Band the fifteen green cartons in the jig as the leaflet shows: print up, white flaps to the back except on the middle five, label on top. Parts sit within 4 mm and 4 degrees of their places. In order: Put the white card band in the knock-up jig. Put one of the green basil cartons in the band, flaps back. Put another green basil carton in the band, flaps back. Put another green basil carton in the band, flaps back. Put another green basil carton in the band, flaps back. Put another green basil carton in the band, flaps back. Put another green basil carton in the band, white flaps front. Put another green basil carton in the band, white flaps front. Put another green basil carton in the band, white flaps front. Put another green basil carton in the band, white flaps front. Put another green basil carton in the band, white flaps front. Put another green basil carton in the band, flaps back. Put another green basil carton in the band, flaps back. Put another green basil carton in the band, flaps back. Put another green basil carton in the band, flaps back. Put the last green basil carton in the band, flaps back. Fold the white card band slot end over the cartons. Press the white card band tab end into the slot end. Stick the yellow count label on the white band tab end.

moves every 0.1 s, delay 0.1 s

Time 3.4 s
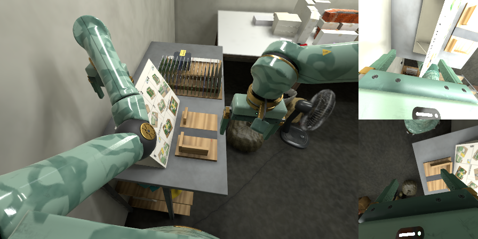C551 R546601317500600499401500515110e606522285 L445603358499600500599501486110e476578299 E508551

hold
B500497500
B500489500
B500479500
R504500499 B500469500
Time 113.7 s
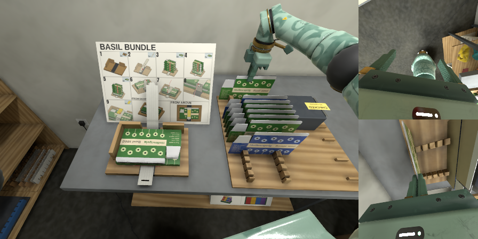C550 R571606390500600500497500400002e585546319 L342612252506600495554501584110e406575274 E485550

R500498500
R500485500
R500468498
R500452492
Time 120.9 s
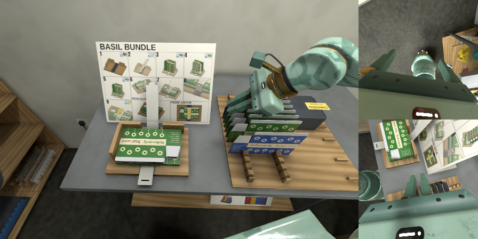C550 R539587333442578523510479597013e629537279 L342611252506600495554501584110e406575274 E485550

R560503499492495510500
R560505496492496509500e505516472
R560507495492497509500
R559512495493497508500
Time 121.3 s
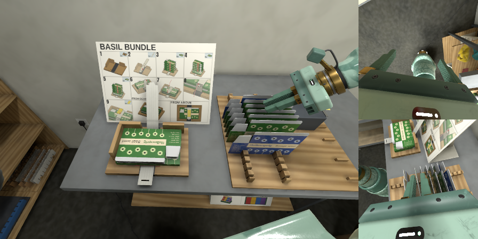C550 R568588333428568510506492599013e635546260 L342612252506600495554501584110e406575274 E485550

R556516496494497506500
R545517497495497504500
R532516498497498502500
R517511499
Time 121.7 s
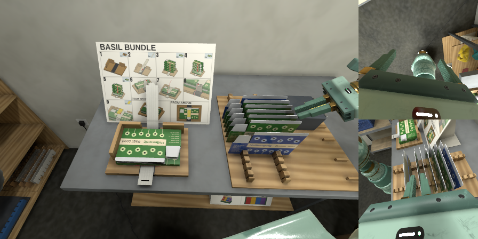C550 R590595332421562503503499600013e635546259 L342612252506600495554501584110e406575274 E485550

hold
hold
hold
R500510500
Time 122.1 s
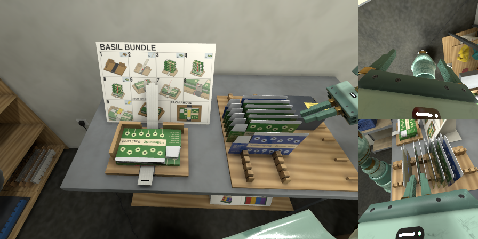C550 R593596332421562503503500600013e635545260 L342612252506600495554501584110e406575274 E485550

R500520500
R499525500
R499525500
R500519500
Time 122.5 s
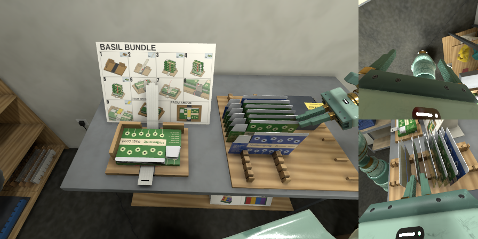C550 R592605332421562502503500600013e634544264 L342612252506600495554501584110e406575274 E485550

R500511499500500500487
R500504499
R500501500
hold
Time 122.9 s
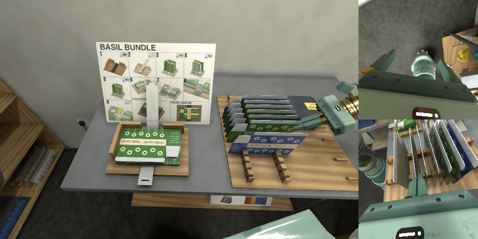C550 R592609332421562502503500600002e634544265 L342612252506600495554501584110e406575274 E485550

R500499500
R497485500e503498493
R493468500
R484454500
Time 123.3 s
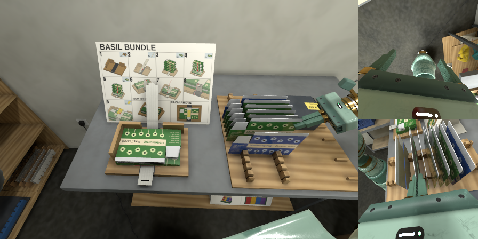C550 R591605332422562502503501600002e634544264 L342612252506600495554501584110e406575274 E485550

R475446500
R466447500
R458452500499500500500
R452459500496502499500
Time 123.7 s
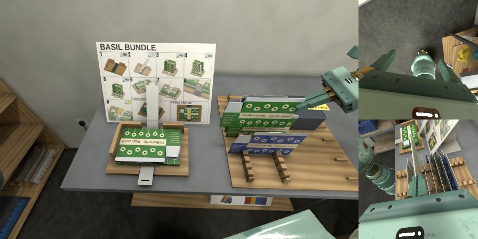C550 R579583332422562502503500600002e635543260 L342612252506600495554501584110e406575274 E485550

R449466500492505497500
R447476499484508493500
R447486498477512490500
R448493498474514488500
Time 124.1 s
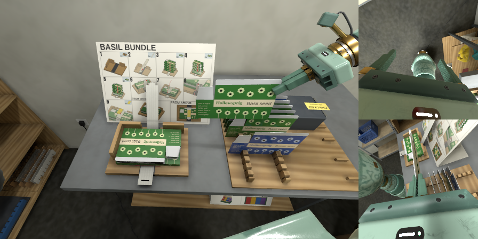C550 R557570332428569497513518598002e633539269 L342612252506600495554501584110e406575274 E485550

R450496497473515487500e476479548 Le500500500
R452497497472515487500
R453497497472515487500
R452497496472515487500
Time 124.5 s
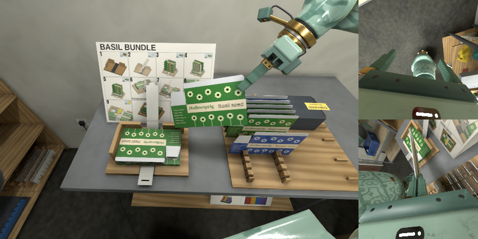C550 R535568331440578480539550577002e623530290 L342612252506600495554501584110e406575274 E485550

R451496495473515487500
R451495495473515487500e452486537
R451495496473515487500e449488533
R450496496472515487500e447495530
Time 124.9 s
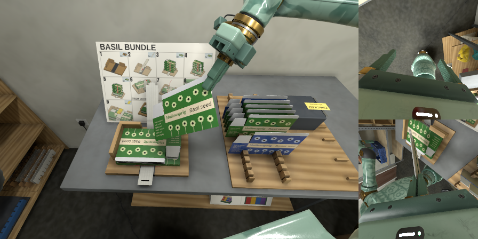C550 R511567329451576456568564535002e597522312 L342612252506600495554501584110e406575274 E485550

R448499497473514488500e445501526
R446510501478512490500
R447521504484509493500
R457525505491506497500
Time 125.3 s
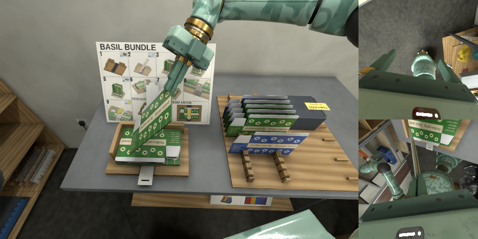C550 R490569329454567441581559504002e578523320 L342612252506600495554501584110e406575274 E485550

R471522505497503499500
R487513503
hold
R501500501
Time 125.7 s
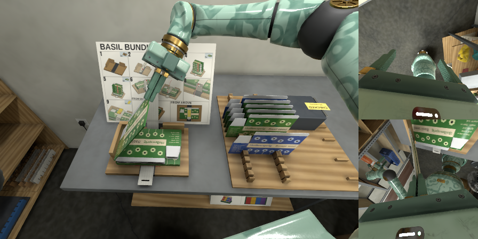C550 R479577330454564439582557498002e564530324 L342612252506600495554501584110e406575274 E485550

hold
R500500500
R499503500
R498506501
R496510501
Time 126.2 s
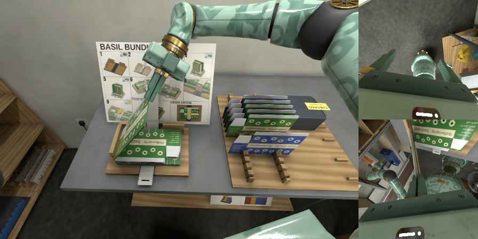C550 R479578331453565439582557498002e563531324 L342612252506600495554501584110e406575274 E485550

R494512501
R495510501
R497507501500500500528
R498503500
